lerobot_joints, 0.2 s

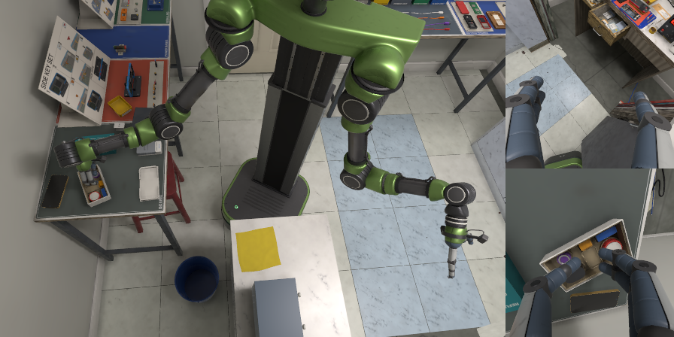R joints 38 36 61 -29 -105 -77, 530 -603 74, 16 10 -98, 82 54 19, 25, tips 0 -22 146, 12 21 147, -12 20 146. L joints 82 12 118 46 -91 89, 252 738 247, 20 61 -77, 97 -23 7, 126, tips 0 75 145, 12 -74 147, -12 -74 147. Torso joints 680. Base. Camera 814 162 1332, -44 -15 -89, -44 90 6
{"right_j1.pos": 38.0, "right_j2.pos": 36.4, "right_j3.pos": 60.6, "right_j4.pos": -28.6, "right_j5.pos": -105.1, "right_j6.pos": -76.8, "right_grip.pos": 20, "right_thumb_x.pos": 0.0, "right_thumb_y.pos": -21.7, "right_thumb_z.pos": 145.5, "right_index_x.pos": 11.5, "right_index_y.pos": 21.0, "right_index_z.pos": 146.5, "right_middle_x.pos": -11.5, "right_middle_y.pos": 20.2, "right_middle_z.pos": 146.1, "left_j1.pos": 81.8, "left_j2.pos": 11.9, "left_j3.pos": 118.1, "left_j4.pos": 46.4, "left_j5.pos": -91.0, "left_j6.pos": 89.4, "left_grip.pos": 100, "left_thumb_x.pos": 0.0, "left_thumb_y.pos": 75.2, "left_thumb_z.pos": 145.4, "left_index_x.pos": 11.5, "left_index_y.pos": -74.1, "left_index_z.pos": 146.5, "left_middle_x.pos": -11.5, "left_middle_y.pos": -74.1, "left_middle_z.pos": 146.5, "t1.pos": 679.8, "forward.pos": 0.0, "left.pos": 0.0, "turn_left.pos": 0.0}

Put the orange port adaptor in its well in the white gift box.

{"right_j1.pos": 37.9, "right_j2.pos": 36.6, "right_j3.pos": 60.8, "right_j4.pos": -28.7, "right_j5.pos": -105.6, "right_j6.pos": -77.1, "right_grip.pos": 20, "right_thumb_x.pos": 0.0, "right_thumb_y.pos": -21.0, "right_thumb_z.pos": 145.1, "right_index_x.pos": 11.5, "right_index_y.pos": 21.2, "right_index_z.pos": 146.5, "right_middle_x.pos": -11.5, "right_middle_y.pos": 20.0, "right_middle_z.pos": 146.0, "left_j1.pos": 81.8, "left_j2.pos": 11.9, "left_j3.pos": 118.1, "left_j4.pos": 46.3, "left_j5.pos": -91.1, "left_j6.pos": 89.4, "left_grip.pos": 100, "left_thumb_x.pos": 0.0, "left_thumb_y.pos": 75.2, "left_thumb_z.pos": 145.4, "left_index_x.pos": 11.5, "left_index_y.pos": -74.1, "left_index_z.pos": 146.5, "left_middle_x.pos": -11.5, "left_middle_y.pos": -74.1, "left_middle_z.pos": 146.5, "t1.pos": 679.8, "forward.pos": 0.0, "left.pos": 0.1, "turn_left.pos": 0.0}
